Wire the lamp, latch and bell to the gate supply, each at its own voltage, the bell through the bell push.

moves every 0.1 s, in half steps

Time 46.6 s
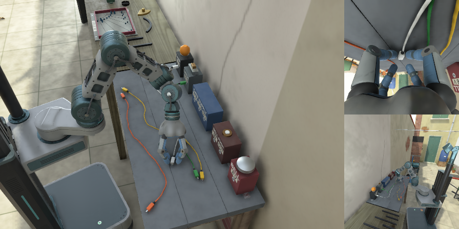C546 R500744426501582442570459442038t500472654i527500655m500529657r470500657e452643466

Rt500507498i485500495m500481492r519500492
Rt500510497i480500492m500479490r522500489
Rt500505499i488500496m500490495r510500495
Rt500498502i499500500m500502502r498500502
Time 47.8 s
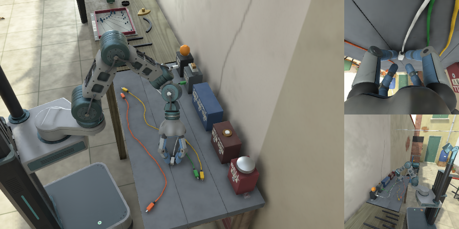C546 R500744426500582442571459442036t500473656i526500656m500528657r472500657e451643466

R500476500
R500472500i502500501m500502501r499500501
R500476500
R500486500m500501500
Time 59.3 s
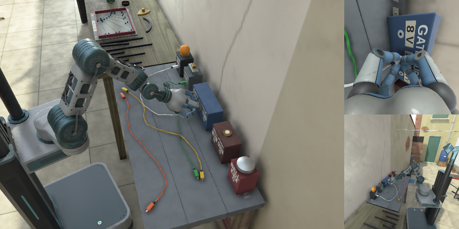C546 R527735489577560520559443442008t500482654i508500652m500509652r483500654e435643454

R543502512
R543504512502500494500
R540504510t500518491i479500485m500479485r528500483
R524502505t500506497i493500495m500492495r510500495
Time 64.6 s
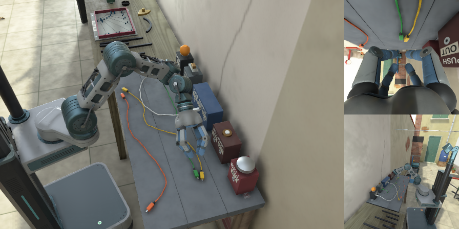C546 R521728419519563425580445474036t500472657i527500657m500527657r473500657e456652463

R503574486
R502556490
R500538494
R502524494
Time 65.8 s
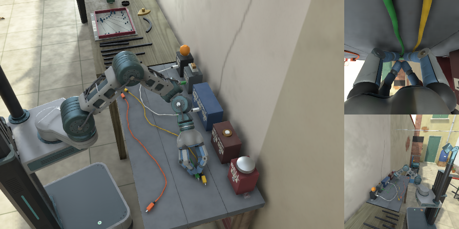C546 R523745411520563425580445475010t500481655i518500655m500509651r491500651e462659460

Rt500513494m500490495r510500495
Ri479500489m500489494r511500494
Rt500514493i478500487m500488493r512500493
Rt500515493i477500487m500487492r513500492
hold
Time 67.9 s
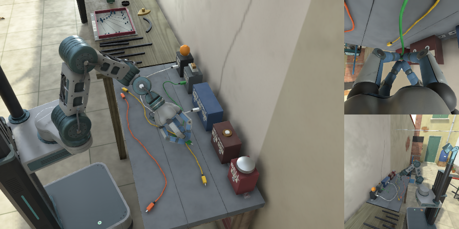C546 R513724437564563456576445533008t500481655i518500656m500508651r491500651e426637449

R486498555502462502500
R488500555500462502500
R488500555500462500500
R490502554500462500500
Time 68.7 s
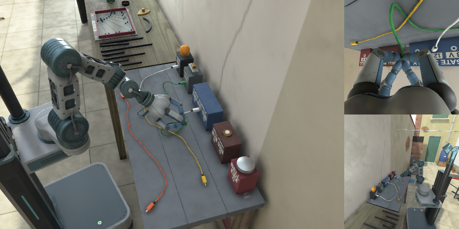C546 R509726461577563496548445569008t500481655i518500656m500508651r491500651e415634441

R508524548500462500500
R520534541500462500500e524514493
R541540530502466500500
R555538518502472500500
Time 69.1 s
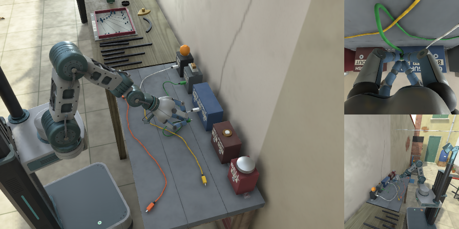C546 R514731469576563514531445578008t500481655i518500656m500508651r491500651e421637440

R561526516500482500500
R553512512
R540502508
R532502507
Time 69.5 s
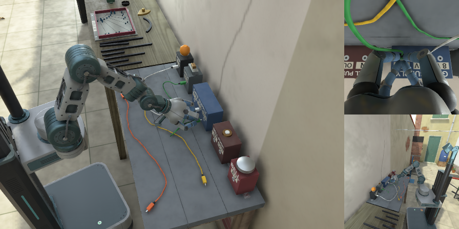C546 R525735472575563520525446580008t500481655i518500656m500508651r491500651e430641442

R524500507
R518500505
R518498505
R524498505
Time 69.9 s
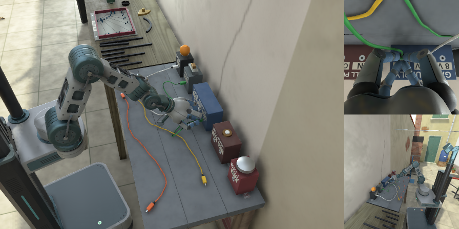C546 R528735473574564520525446580008t500481655i518500656m500508651r491500651e433642443

R528498505
R528498505
R526500505
R520498503
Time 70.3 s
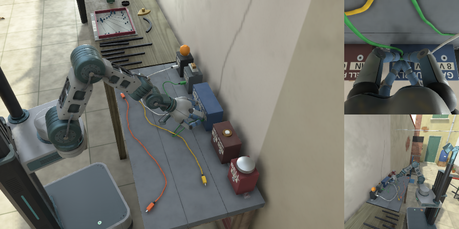C546 R529735473574565520525446580008t500481655i518500655m500508651r491500651e434642443

R520498503
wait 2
R524498505
R530500505
R534500507
R536500507
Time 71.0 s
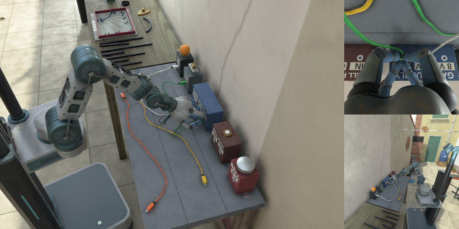C546 R530735473573565520526447580008t500482655i518500655m500508651r491500651e435642443

hold
hold
R538500508
R542500510
R547500512
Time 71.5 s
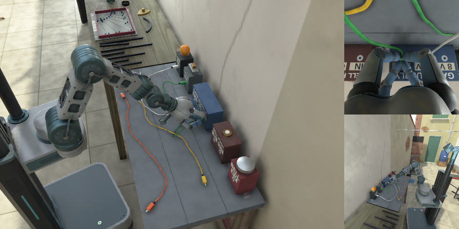C546 R530736473573566519527447581008t500482655i518500655m500508651r491500651e435643443

R551500512
hold
R536500508t500519490i471500482m500480485r520500485
R520498505t500507497i489500495m500493496r507500496
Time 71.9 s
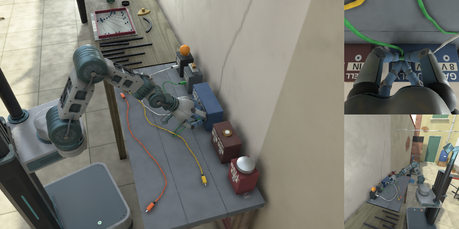C546 R531736474573566519526447581008t500482655i518500654m500508651r491500651e436643444

R504496500t500499500i501500500m500501500r499500500
R500496498t500497500i503500500m500503500r497500500
R498498498t500496500i504500500m500504500r495500500
R496498498t500491501i510500501m500514503r486500503
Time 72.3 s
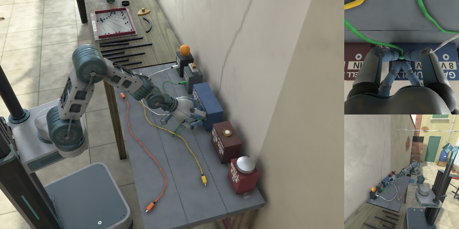C546 R531735474575564520525446580015t500477655i522500655m500511652r488500651e435642443

R494498498t500489502i512500502m500516505r484500505
R490494496t500493502i507500502m500517506r483500506
R484492495t500498501i502500501m500517505r483500505
R478484493t500501500m500516504r484500504
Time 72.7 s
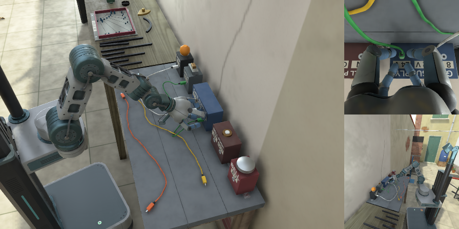C546 R528734473575563520525445580040t500468657i531500657m500527656r473500656e432641443

R472474493r489500503
R472460493m500501500r500500501
R476446495m500496499r504500499
R482442495r505500499
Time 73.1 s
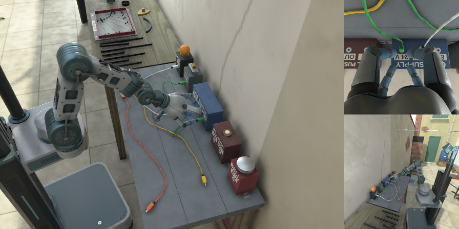C546 R523728472575563520525445580047t500469657i531500657m500535658r465500658e423637439

R488446496
R494468498500500502500
R500488500m500499500
hold
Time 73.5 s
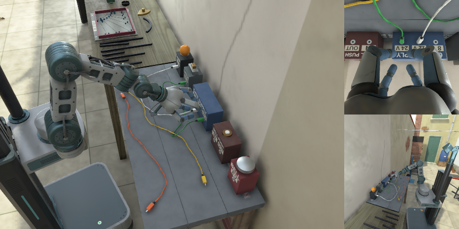C546 R521719471575564520525446580044t500469657i531500657m500532657r468500658e418635437

hold
hold
R501500480500502500500t500502499i497500499m500496499r505500498
R504500460500506500500t500511495i483500493m500482493r518500492
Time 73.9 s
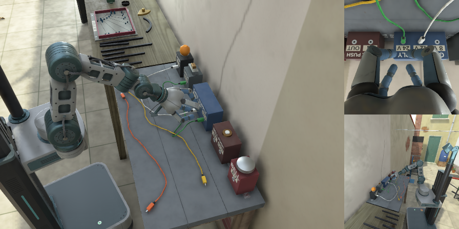C546 R521719468575564519526446580040t500470657i529500657m500529657r471500657e418635436

R504498448500518500500t500504499i494500498m500494498r506500498
R504498452500530500500t500512496i482500492m500482492r518500492
R503498464500538498500t500497502i502500502m500502502r497500502
R501498468500540498500t500506498i489500496m500488496r511500496
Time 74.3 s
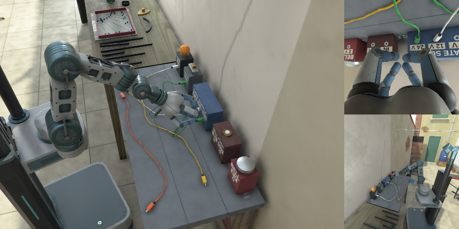C546 R522718459577563506540445574017t500479654i516500652m500516652r484500651e417635437

R501496470500540500500t500493504i512500506m500512506r488500506
R503496470500540500500
R503498472498540500500t500494503
R503498472498540500500
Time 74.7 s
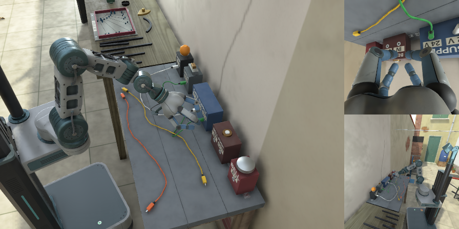C546 R523718451575563481561445557034t500473658i526500657m500526657r474500657e420635442

R503498472500540500500
R501498470500540500500e531514531
R503496470498540500500
R501496470498540500500
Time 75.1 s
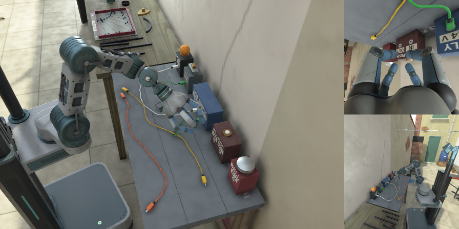C546 R523717444566563460575445538036t500473658i527500657m500527658r473500657e427637449

R503498472500540500500
R503498472500540498500
R505496468498540498500
R505498470498538500500
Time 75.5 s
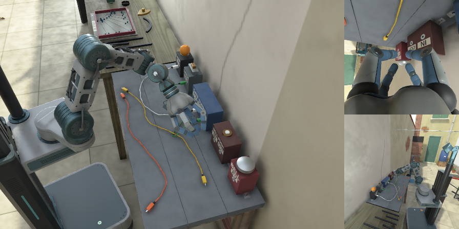C546 R523716438553563443582445515036t500473658i527500657m500527658r473500657e435640456

R505498470500538500500
R505498470500540500500
R507500470498540500500
R507500470498538500500
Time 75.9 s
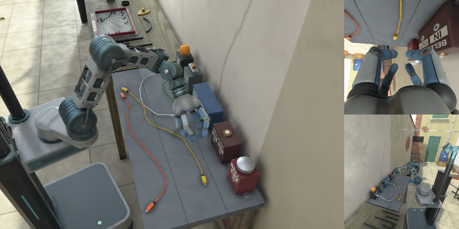C546 R524716432537563432583445494036t500473658i527500657m500527658r473500657e445645463

R507500470500538500500
R511500468500538500500
R515504465498538500500
R517508463498536500500
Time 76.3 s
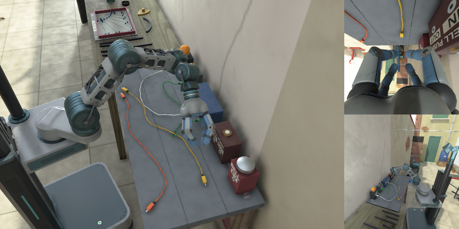C546 R525716424516563424579445471036t500473658i527500657m500527658r473500657e458653468

R519510467498526500500e559540522
R521512473498514498500e543526516
R513508485498506498500
hold
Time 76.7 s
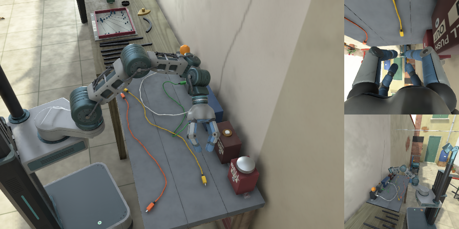C546 R528719419506563422574445461036t500473658i527500657m500527658r473500657e468659471

hold
hold
hold
R501514484500498500500
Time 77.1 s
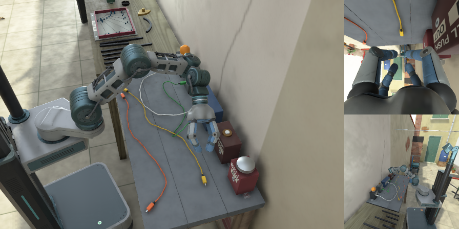C546 R528719419506563422574445461036t500473658i527500657m500527658r473500657e468659471

R503534468500494500500e497490480
R504560450500490500500
R504578448502486500500
R502584450502488500500
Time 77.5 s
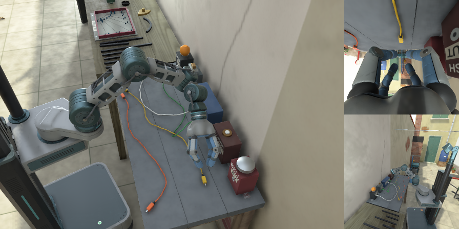C546 R529732408511563423577445467036t500473658i527500657m500527658r473500657e467659465

R502576462502492500500
R501554482
R500534490t500506500i494500500m500494500r506500500
R500522496t500504499i496500499m500496499r504500499
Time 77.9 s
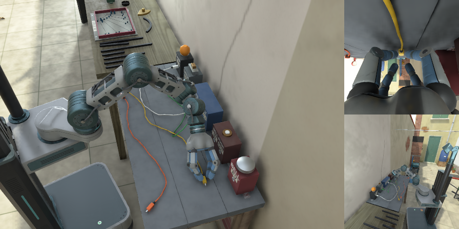C546 R530743404513563423577445468030t500476658i525500658m500525658r475500657e470662461

R500520498t500512495i482500492m500482492r518500492
Rt500505500i495500500m500495500r505500500
R500504500t500497502i503500502r501500502
Rm500502504r497500504
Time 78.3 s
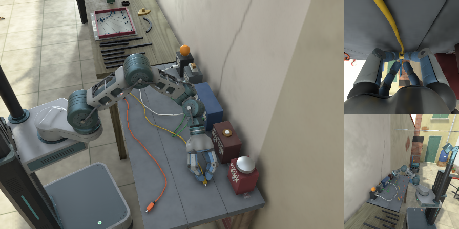C546 R530744405514563424577445468020t500479657i521500657m500518657r482500657e470663461

Rt500503499i496500499m500498500r501500500
Rt500514493i479500489m500481489r519500489
Rt500524486i466500478m500468477r532500477
Rt500527483i461500471m500467473r533500474
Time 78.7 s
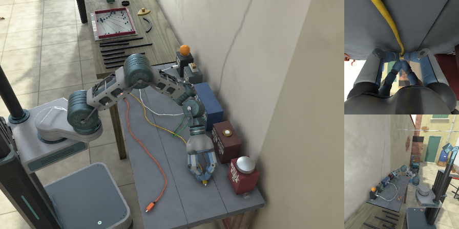C546 R530745405513563424577445468008t500482656i519500656m500508652r491500652e470663461

Rt500523486i465500476m500475481r525500481
Rt500518491i472500483m500483488r518500488
R500492500t500512494i480500489m500490494r510500494
R498478500t500510496i483500491m500493496r508500496
R498462500500492500500t500511495
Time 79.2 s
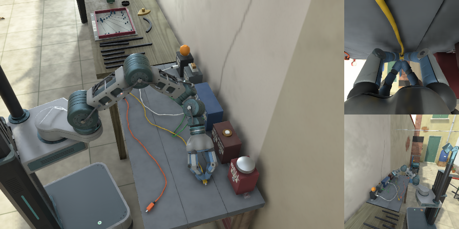C546 R530743404513563424577445468009t500481656i519500656m500509652r490500652e470662461

R496454502500482500500
R492454502500472500500
R490462502500466500500
R488468500500462500500t500513493i480500489m500490493r511500493
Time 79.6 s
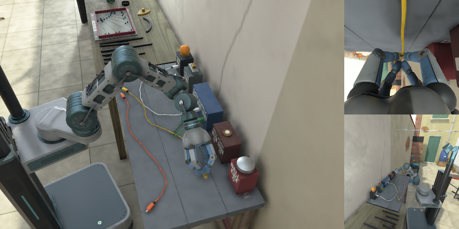C546 R529734405527563427582445483010t500481656i519500656m500509653r490500653e460651457

R488470500500462500500t500511495i482500491m500492495r509500495
R488470498500462500500t500514493i478500488m500488492r513500492
R488470494500462500500t500517491i474500484m500484489r516500489
R488472489502462500500t500519489i470500481m500480486r520500486
